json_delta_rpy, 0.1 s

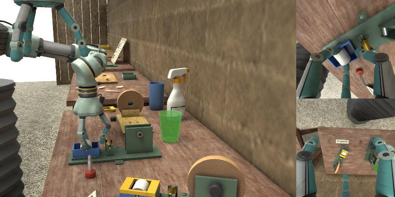R 445 -78 374, 0 0 -100, 0 100 0, 142, tips 0 -82 147, 71 41 147, -71 41 147. L 385 222 62, 0 -1 -100, 89 45 0, 49, tips 0 38 147, 27 -12 149, -27 -12 149. Base. Camera 826 -623 420, -27 94 -23, 96 28 0

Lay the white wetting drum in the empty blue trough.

{"left": {"position": {"x": 0.0, "y": -0.1, "z": 1.2}, "thumb": {"thumb_x": 0.0, "thumb_y": 1.5, "thumb_z": 0.4}, "index": {"index_x": 4.1, "index_y": -1.0, "index_z": 1.0}, "middle": {"middle_x": -4.1, "middle_y": -1.0, "middle_z": 1.0}}}
